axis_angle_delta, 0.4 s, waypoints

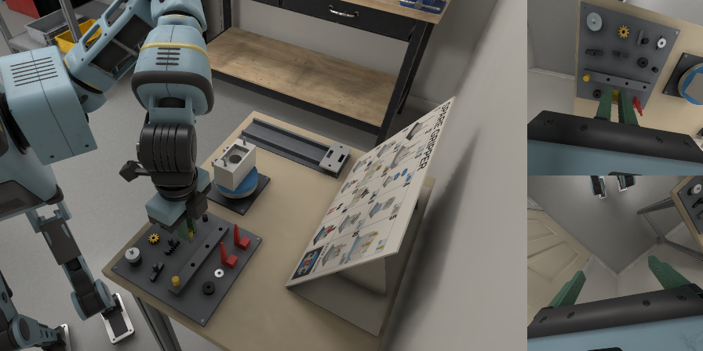R 429 -54 1186, 0 0 -100, 0 100 0, 110. L 379 388 971, 0 0 -100, -51 86 0, 12. Base. Camera 784 299 1554, -58 35 -74, 50 87 3

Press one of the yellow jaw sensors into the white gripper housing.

right position: 0.0 0.0 0.0
left position: 0.0 0.0 0.0; rotation: -0.21 -0.15 0.97 0.7; gripper: 0.6
base: -0.9 0.5 -0.1
